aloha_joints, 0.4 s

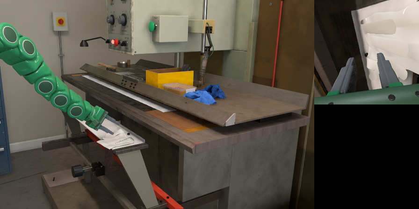R joints -12 18 -16 22 61 -7 -110, 848 289 826, 81 2 -59, -59 -1 -81, 40. Camera 306 -976 1295, 51 82 -25, 85 -52 1
[-0.217, 0.314, -0.284, 0.392, 1.057, -0.114, -1.919, 0.43]

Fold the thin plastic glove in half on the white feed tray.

[-0.242, 0.281, -0.388, 0.445, 0.913, -0.115, -1.528, 0.75]
